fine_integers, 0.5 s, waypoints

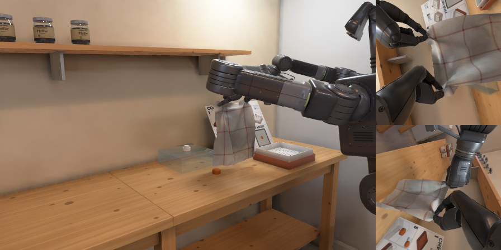R 584 97 1019, 60 8 -80, -13 99 0, 0, tips 15 40 123, 17 54 124, 6 45 63, -10 43 56, -22 42 51. L 563 264 1013, 54 65 -54, -77 64 0, 0, tips 15 -38 125, 17 -52 126, 7 -44 68, -10 -42 60, -22 -41 54. Base. Camera -459 1008 1156, 86 -48 -18, -50 -87 -2
58389,9685,101853,-1636,24877,544,0,1515,4041,12307,1660,5416,12396,643,4518,6271,-1044,4318,5576,-2190,4176,5124,56266,26396,101332,-9293,19747,5074,0,1484,-3808,12498,1654,-5167,12568,651,-4414,6764,-989,-4186,5998,-2151,-4052,5441,0,0,0

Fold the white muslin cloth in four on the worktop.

59558,8328,97161,-1631,24887,540,0,1589,4810,12003,1751,4813,12172,635,4442,6342,-1067,4352,5553,-2145,4171,5122,57616,24886,99797,-9288,19751,5081,0,1592,-4569,12269,1770,-4492,12337,653,-4413,6773,-1004,-4195,5927,-2052,-4084,5349,-20,-1,4
